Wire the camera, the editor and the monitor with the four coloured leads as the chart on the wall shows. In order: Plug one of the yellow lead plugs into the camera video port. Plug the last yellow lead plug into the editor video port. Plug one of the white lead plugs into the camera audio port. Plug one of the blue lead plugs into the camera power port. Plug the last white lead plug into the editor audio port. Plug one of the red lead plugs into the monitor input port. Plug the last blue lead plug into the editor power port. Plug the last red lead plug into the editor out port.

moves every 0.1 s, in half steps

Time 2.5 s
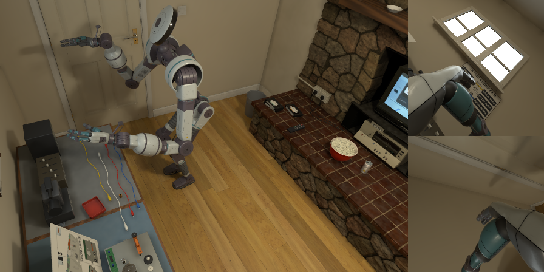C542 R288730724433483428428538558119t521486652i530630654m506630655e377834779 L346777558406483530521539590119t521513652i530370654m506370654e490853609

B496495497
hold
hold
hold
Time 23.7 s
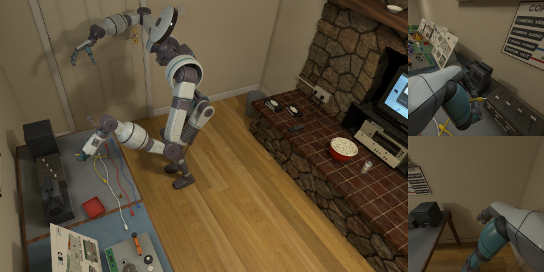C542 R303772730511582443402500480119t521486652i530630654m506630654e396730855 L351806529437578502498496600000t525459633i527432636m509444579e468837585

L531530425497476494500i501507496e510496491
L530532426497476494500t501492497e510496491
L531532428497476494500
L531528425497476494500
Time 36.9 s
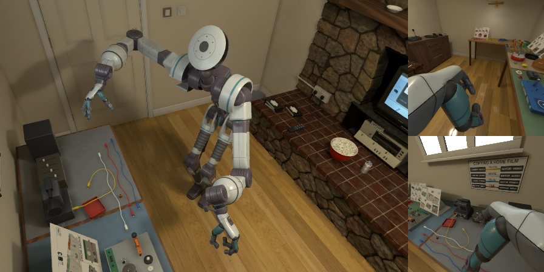C542 R371772588536582455422500438119t521486652i530630654m506630654e397730742 L547812403473584452413501549014t524466633i526417635m508446593e585831526

B494543535
B495542534
B495541534
B495540533
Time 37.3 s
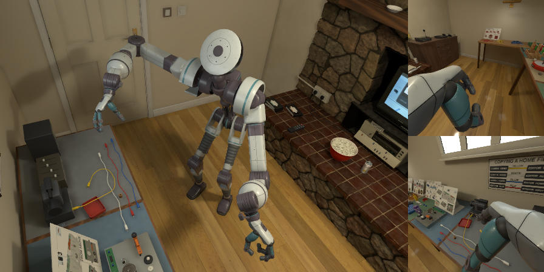C542 R392772564540582459428500430119t521486652i530630654m506630654e403730720 L586812397478584450409501541014t524466633i526417635m508446593e612831523

B495538532
B495537531
B496536529
B496534528
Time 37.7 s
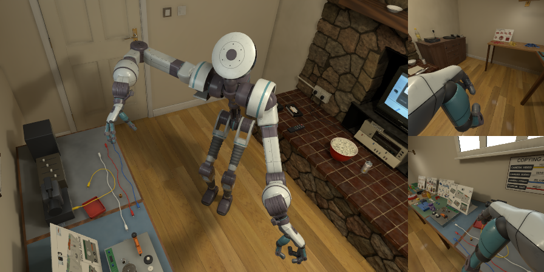C542 R414772544543582462434500424119t521486652i530630654m506630654e411730700 L621811395483584448406501533014t524466633i526417635m508446593e636831522

B496532526
B496530526
B497529524
B497527522
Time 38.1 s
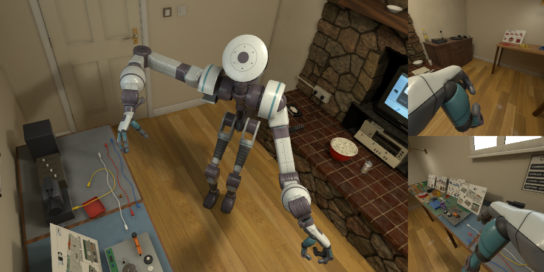C542 R430772531546582465439500420119t521486652i530630654m506630654e419730685 L647812395486584447404501527014t524466633i526417635m508446593e655831523

B497524519
B497522518
B498519516
B498517514
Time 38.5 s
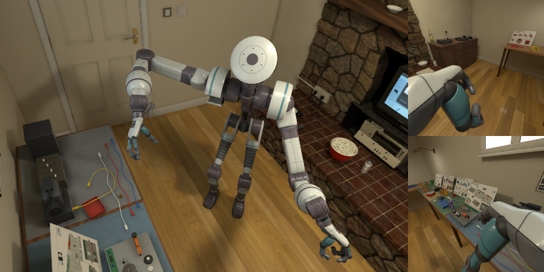C542 R447772519548582468444500417119t521486652i530630654m506630654e425730674 L671812397489584447402501521014t524466633i526417635m508446593e670831525

B499514512
B499512510
B499509508
B499507505
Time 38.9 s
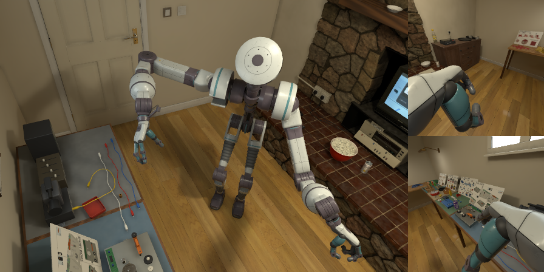C542 R455772514549582469447500415119t521486652i530630654m506630654e429730668 L683812398491584446402500518014t524466633i526417635m508446593e678831526

hold
hold
hold
hold
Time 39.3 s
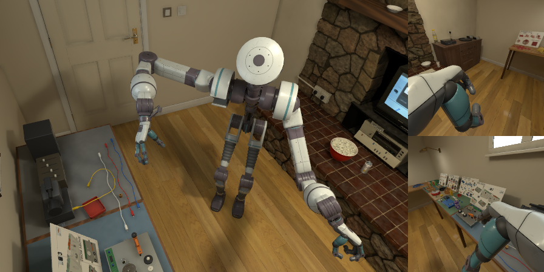C542 R456772514549582469447500415119t521486652i530630654m506630654e429730667 L684811398491584446402501518014t524466633i526417635m508446593e679831526

hold
L501500501501500501500
hold
L500500500
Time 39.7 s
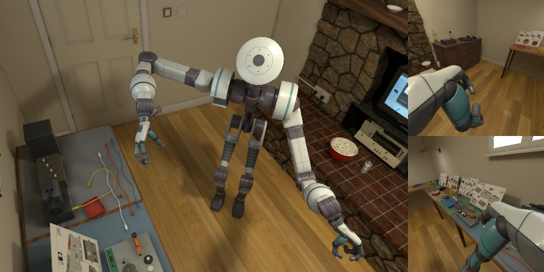C542 R456772514549582469447500415119t521486652i530630654m506630654e429730667 L684811398490584447402500518014t524466633i526417635m508446593e679831526

hold
hold
hold
hold
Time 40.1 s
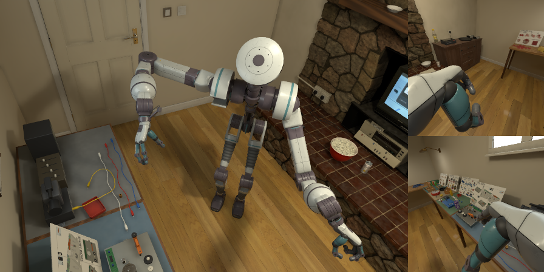C542 R456772513549582469447500415119t521486652i530630654m506630654e429730667 L684812398490584447402500518014t524466633i526417635m508446593e679831526

Ri499500500m500495500
Ri497500500m500471496
Ri494500499m501439476
Ri493500499m502438452
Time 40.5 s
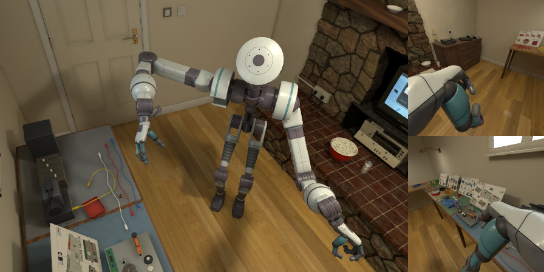C542 R456772513549582469447500415113t521486652i528629653m506610652e429730667 L684811398490584447402500518014t524466633i526417635m508446593e679831526

Rm502460449
Rm502485469
hold
Rm500498493
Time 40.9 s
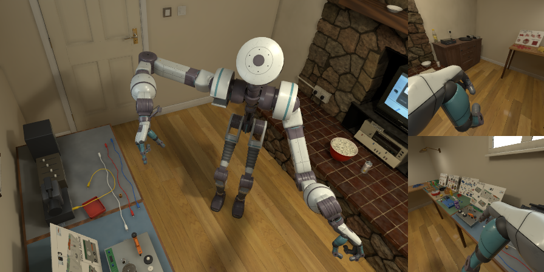C542 R456772514549582469447500415086t522486652i522629653m508555599e429730667 L684811398490584447402500518014t524466633i526417635m508446593e679831526

hold
hold
hold
hold
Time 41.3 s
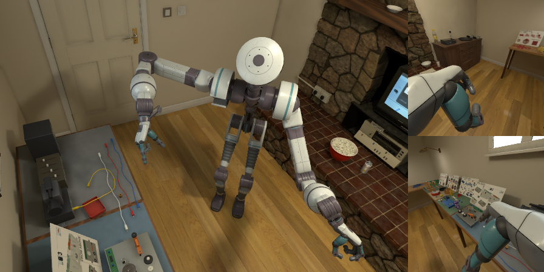C542 R456772513549582469447500415086t521486652i522629653m508555593e429730667 L684812398490584447402500518014t524466633i526417635m508446593e679831526

hold
hold
hold
hold
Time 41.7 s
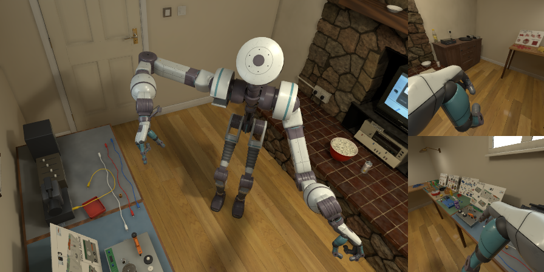C542 R456772513549582469447500415086t521486652i522629653m508554593e429730667 L684812398490584447402500518014t524466633i526417635m508446593e679831526

Ri500497501 L501500501
R496504501501508501500t500504501i500489502 L505494514500506500500
R487510504501516501500t500507502i500486502 L509486530500514500500
R470522511501524501500t500509501i500487501 L515476549500524500500
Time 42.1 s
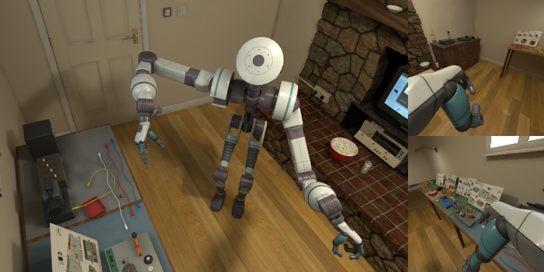C542 R455773513547582467443500418077t522490653i522619655m508554593e430729668 L685810401488584447402500522014t524466633i526417635m508446593e681832528

R450536516503530503500t500510500i500489500 L519472562499530501500
R430552521504532504500t500511500i500489500 L517466571499536501500e560510559
R418562521503532506500t500510500i500489495 L511462574499540501500e563506559
R409568522503530503500t500510500i501490489 L504460572500540500500
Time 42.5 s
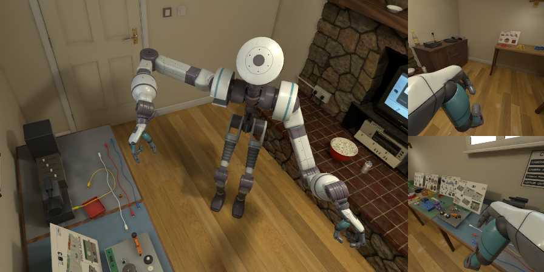C542 R442782517538584460427500431056t522503653i522604654m508554593e431726671 L687804414476584450410500543014t524466633i526417635m508446593e692834539

R409570522503526503500t500509499i502491485 L499460569500540500500
R407568520503524503500t500510494i502492486 L493460566500540503500
R409570522503524503500t501511486i502491491 L489460565500542503500
R409568522503524503500t502511482i501491496e497512497 L480460561500542503500
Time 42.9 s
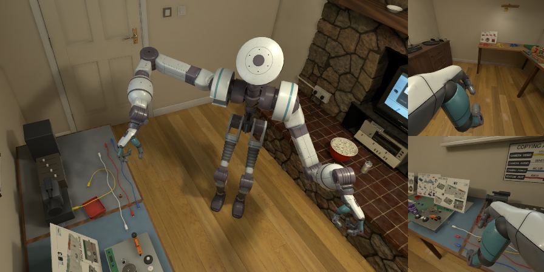C542 R426794520531584456418500443038t522515650i524592637m508554593e432725672 L686797426465583457423501563014t524466633i526417635m508446593e700834548

R409568522503522503500t501509486i500497499 L475460558501542501500
R407568520503522503500t501508493i501497500 L468458554501540501500
R407568520504522504500t500507499i500500501 L464458549500540503500
R409568519504522504500t500501502i501495498m500500498 L457460545500542503500
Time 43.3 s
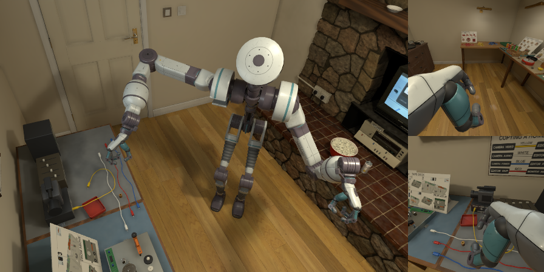C542 R405809525522586453409500458022t524528634i525586635m508554593e431728670 L679788440454583469446501584014t524466633i526417635m508446593e704832550

R410568520503522503500t500496499i500499500m501500500 L452460542500542503500
R410568520503524503500t500498498i500499500 L446458539501540501500e526472487
R409568522504524502500t500504498m500500501 L440460536501540501500e548458494
R407566520504526502500t500505500 L435460530501542501500e546456485
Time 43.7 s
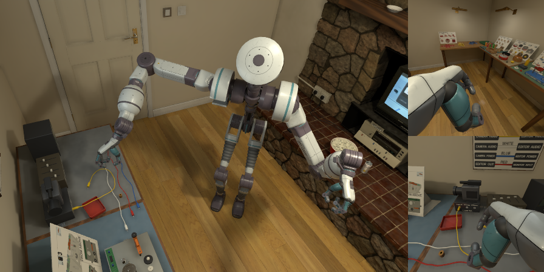C542 R386822529514587452404500472022t524527633i526584635m509554593e429732666 L668780448447583483470501596014t524466633i526417635m508446593e710827548

R410568520504526502500t500504500 L434462526501540504500e542456481
R410566517504530504500t501505498i501494498m500500498 L434464517501536504500e541454479
R413566518504532504500t501511496i502488495m500499496 L441470513501532504500e528460477
R429554514504534502500t500500501i500501501m500500501 L453480508501524504500
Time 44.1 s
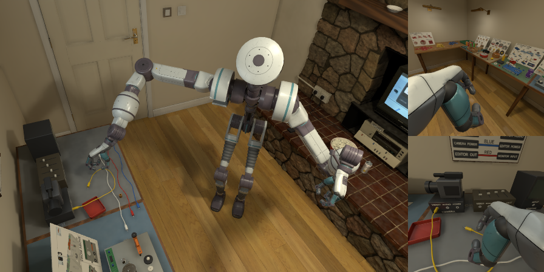C542 R370834532506588452401501488014t524533632i526581634m508554592e426739659 L657774453444583496492500600014t524466633i526417635m508446593e718818544

R449538509504532502500m500500502 L467486506500516503500
R472522504504524502500 L483492502500508503500
R486510502503518503500
R496502501
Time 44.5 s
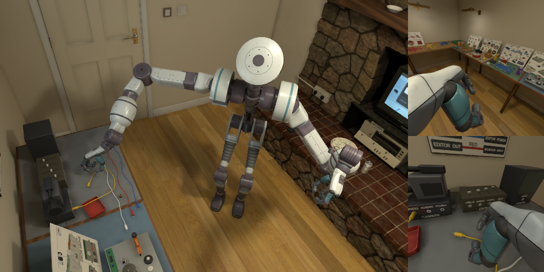C542 R360841534497589454400500508016t524532634i526584636m508554593e425743654 L651771454443582501502500600014t524466633i526417635m508446593e717817542

R500500500501504501500
hold
hold
R495508486500498500500
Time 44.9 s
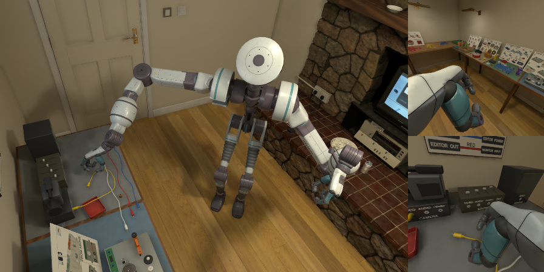C542 R359842534495589455400500510017t524532634i526584636m508554593e425744653 L651771454442582501502500600014t524466633i526417635m508446593e717817542

R490516468500494500500
R484524453500492500500
R480528445500490500500
R482528445500490500500
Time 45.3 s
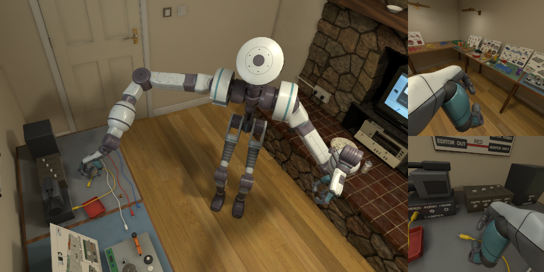C542 R357846526498589455400500505017t524532634i526584636m508554593e424749647 L651771454442582501502500600014t524466633i526417635m508446593e717817542

R484528453501492501500
R489528470501494501500
R494528484
R499526496
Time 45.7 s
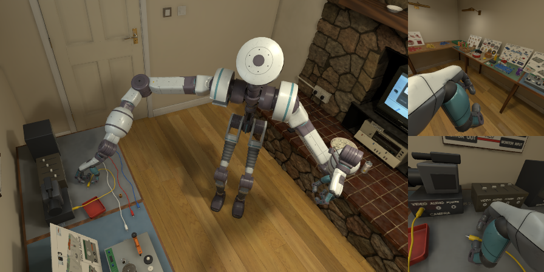C542 R354851519500590455400500500017t524532634i526584636m508554593e423755640 L651771454443582501502500600014t524466633i526417635m508446593e717817542

R500520500
R501518501
R500516500
R500516500
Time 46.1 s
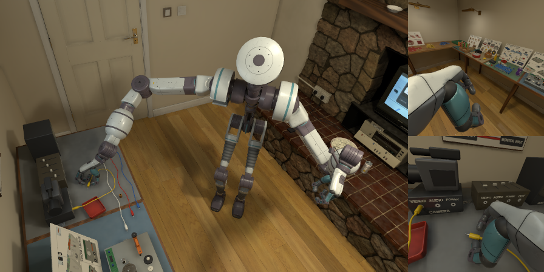C542 R354854520500589455400500500016t525532633i526584635m508554593e423756639 L651771454442582501502500600014t524466633i526417635m508446593e717817542

R501516499t499500500i499501500
hold
hold
hold
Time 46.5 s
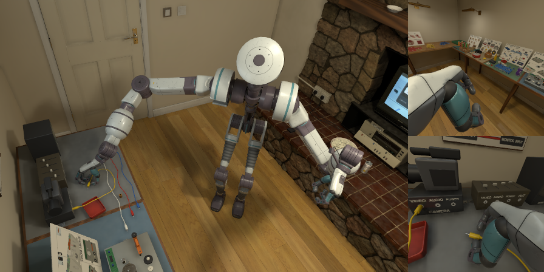C542 R354854520500589455400500500016t525533632i526584634m508554593e423757639 L652771454442582501502500600014t524466633i526417635m508446593e717817542

R503508500t498499501
R506504500i499501501
Rt498499502
hold
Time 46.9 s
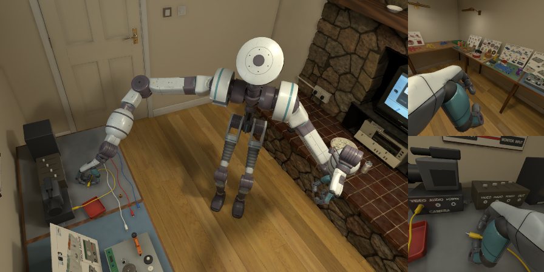C542 R355854520500589455400500500016t524533633i525585635m508554593e423756639 L651771454442582501502500600014t524466633i526417635m508446593e717817542

R503504500i499500501
Rt499502500i500497500
Rt500504500i501495500
Ri501495500
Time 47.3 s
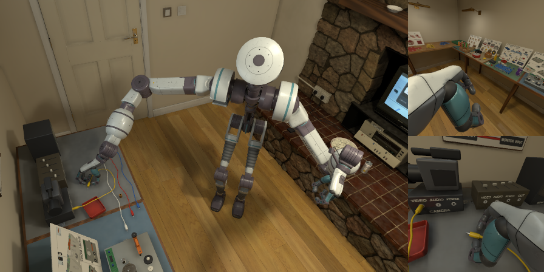C542 R355854520500589455400500500013t524535633i526582635m508554593e423756639 L651771454442582501502500600014t524466633i526417635m508446593e717817542

Ri501495500
Ri500495500
Ri500495500
Rt499502500i500495500
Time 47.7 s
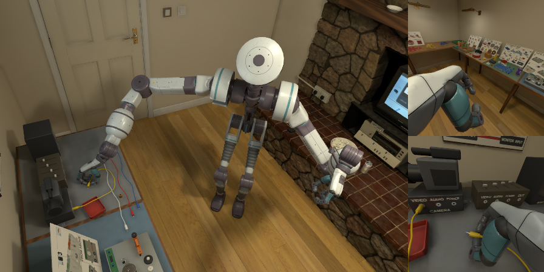C542 R355854520500589455400500500008t525537633i526576635m508554593e423756639 L651771454442582501502500600014t524466633i526417635m508446593e717817542

Rt500503500i501495500
Rt500503500i501495500
Rt499504500i500495500
Ri500495500
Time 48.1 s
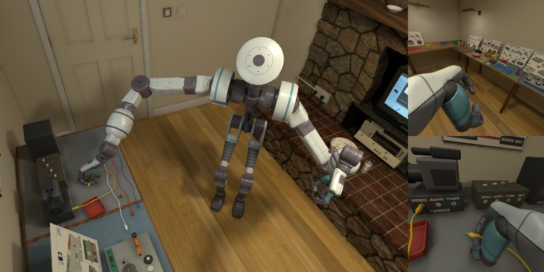C542 R355854520500589455400500500003t525540633i527571636m508554593e423756639 L651771454442582501502500600014t524466633i526417635m508446593e717817542

Rt499499501i500499500
Rt500501499i501498498m500500499
Rt500504498i501496497m500500496
Rt500506498i501494497
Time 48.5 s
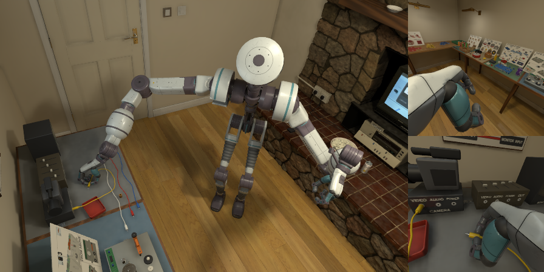C542 R355854520500589455400500500001t525541632i528569635m508554591e423756639 L651771454442582501502500600014t524466633i526417635m508446593e717817542

Rm500500496
R499500499t500507498i501494497m500500496
R497494500m500500496
R497486500m500500496
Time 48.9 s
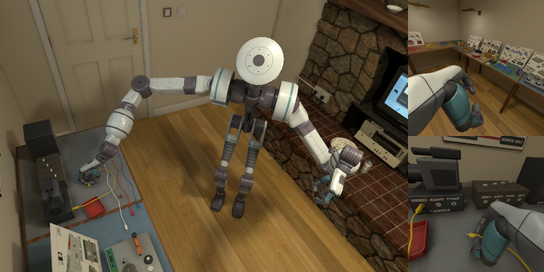C542 R355854520500589455400500500000t524542632i528568635m509554586e423756639 L651771454442582501502500600014t524466633i526417635m508446593e717817542

R500478500t501505499i501496499m500500496
R501472499t501503499i501497499m500500496
R500468500i500497499m500501497
R500466500
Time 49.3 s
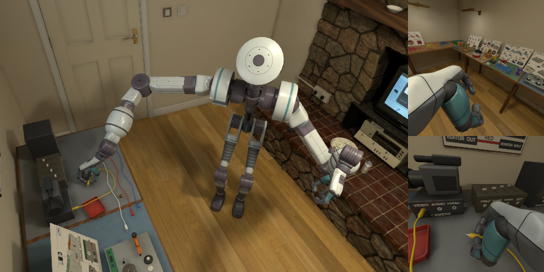C542 R355849520500589455400500500000t524541633i528568635m509555581e423754641 L651771454442582501502500600014t524466633i526417635m508446593e717817542

R500470500
R500476500
R500482500
R500488500
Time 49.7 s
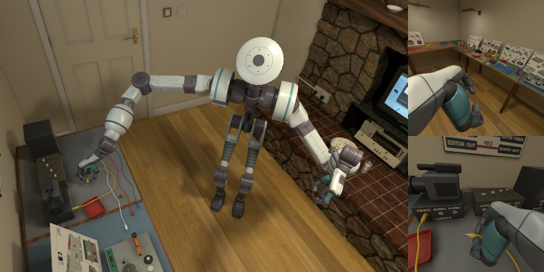C542 R355843520500589455400500500000t524541633i527568636m509555581e423752642 L651771454442582501502500600014t524466633i526417635m508446593e717817542

hold
hold
Rm500500501
hold
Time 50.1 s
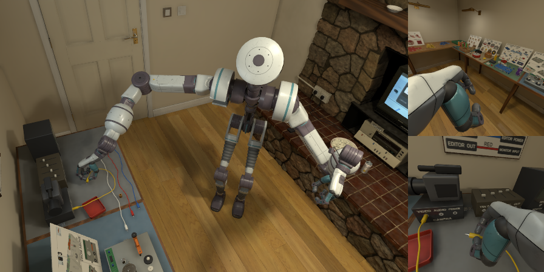C542 R355843520500589455400500500000t524541633i527568636m509555581e423752643 L651771454442582501502500600014t524466633i526417635m508446593e717817542

hold
R499500501499506499500
R497502506499514499500
R494502508500522497500
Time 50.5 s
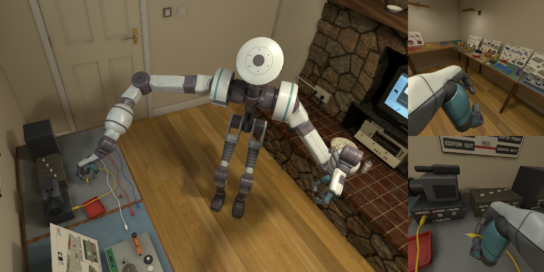C542 R355843520498589455400500504000t524541633i527568636m509555581e423752642 L651771454442582501502500600014t524466633i526417635m508446593e717817542

R494502511500528497500e498500486
R490502512499534496500
R491502514499536496500t501504498i501496498m500500499
R489506515502538496500t501505498m500500498
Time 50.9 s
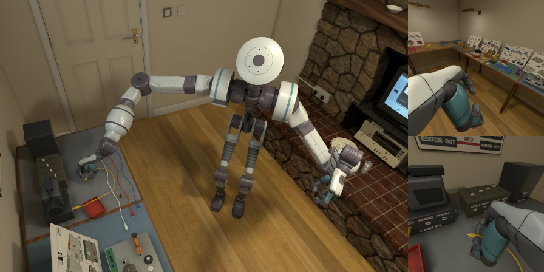C542 R353843522492589454403503523000t524541633i527568636m509555581e423752640 L651771454442582501502500600014t524466633i526417635m508446593e717817542

R491506514502538496500t501506498i501495498
R488504514499540496500i501494497
R488504514499538496500t501507497m500500499
R489504515499538496500
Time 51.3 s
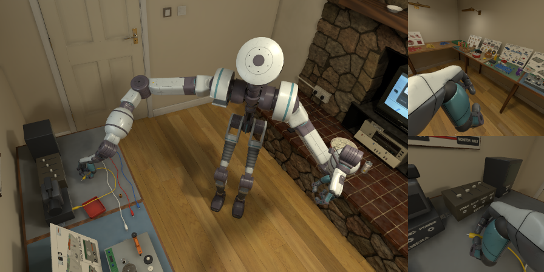C542 R350844525484589457412507547000t524542633i528568636m509555580e423755635 L651771454443582501502500600014t524466633i526417635m508446593e717817542

R489504515499538496500t501508497i501493497
R488504514497540497500
R488506514499538499500
R490506512499538499500
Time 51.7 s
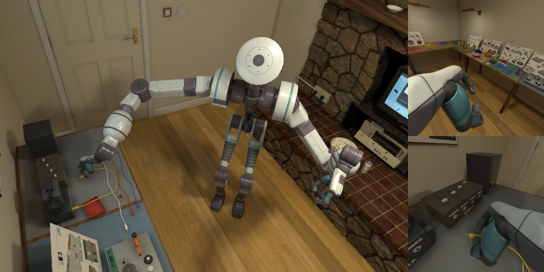C542 R347845529474588461430511571000t524542633i527568636m509555579e423758630 L651771454443582501502500600014t524466633i526417635m508446593e717817542

R490504512497538497500
R491502511497534497500
R493502510499528499500
R495502507500520500500
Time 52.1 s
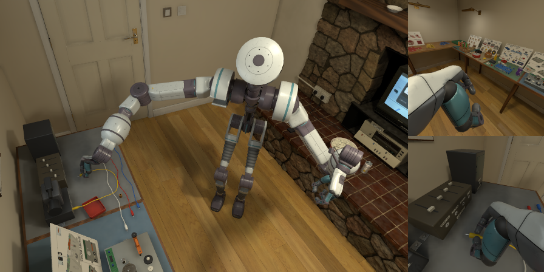C542 R345845531467588466448514585000t524542633i527568636m509555579e424761625 L651771454443582501502500600014t524466633i526417635m508446593e717817542

R496502504500514500500t502506498i501495498
R499500501499508499500t502504499i501497499
R500500500501504499500m500500501
Rt501504498m500500502
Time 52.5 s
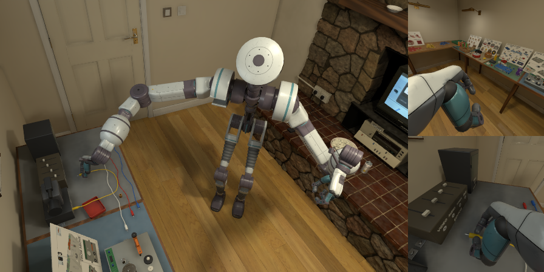C542 R345846532465588467454515588000t525542634i528568636m509555579e424762623 L651771454442582501502500600014t524466633i526417635m508446593e717817542

Ri500496498
hold
hold
R485500489499504499500
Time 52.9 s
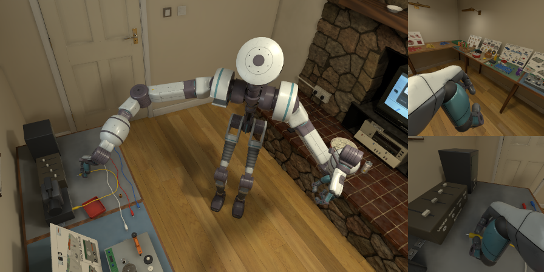C542 R345846532465588468455514588000t525542633i527568636m509555581e424762622 L651771454442582501502500600014t524466633i526417635m508446593e717817542

R468500477500510497500
R460500471502512496500
R463502472503510497500t501505498
R468500480i501495497m500500499
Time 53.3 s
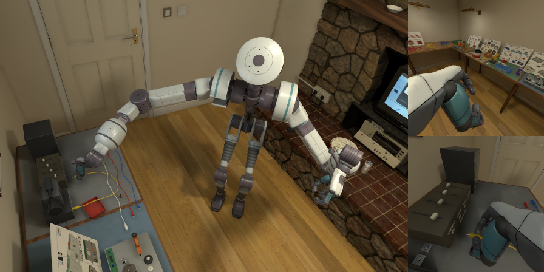C542 R338846528466589471461514591000t525542633i527568636m509555581e425766612 L651771454443582501502500600014t524466633i526417635m508446593e717817542

R475500485501504501500t501506498i501494497
R478498491501502501500t501507497
R479498489t501506497m500500499
R483500491t501504498i501497498
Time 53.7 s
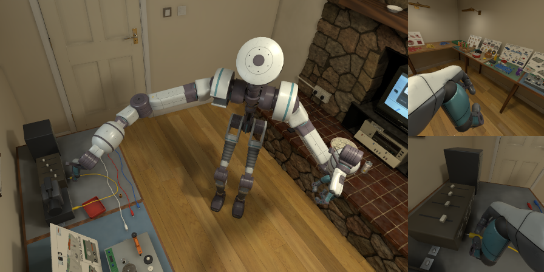C542 R333846525466590472462514592000t525542633i527568636m509555580e427767605 L651771454443582501502500600014t524466633i526417635m508446593e717817542

R490502493m500500501
R493500495
R494498497
R496496498
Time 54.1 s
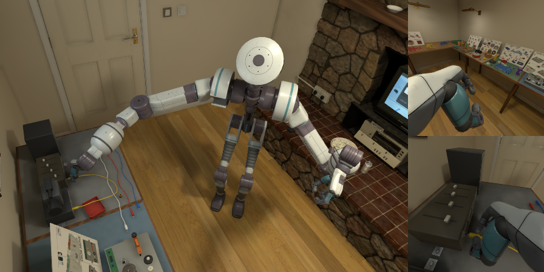C542 R331846524465590473462513592000t525542633i528569636m509555581e427768602 L651771454442582501502500600014t524466633i526417635m508446593e717817542

hold
R499502499
R497506497
R496504498
